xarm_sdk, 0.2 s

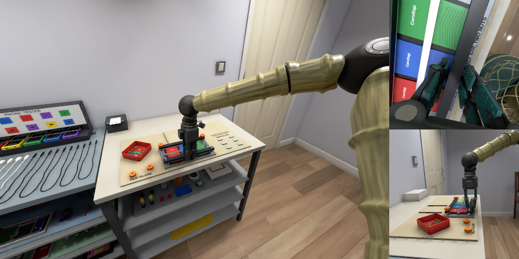R 671 -8 45, -1 2 -100, -94 -34 1, 28. Camera 141 -5 475, 87 -4 -50, -5 -100 0
arm.set_servo_cartesian([670.6, -8.1, 45.5, 179.7, 1.0, -70.1])
arm.set_gripper_position(210)

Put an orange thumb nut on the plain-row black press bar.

arm.set_servo_cartesian([670.3, -6.9, 56.2, 179.7, 1.0, -69.9])
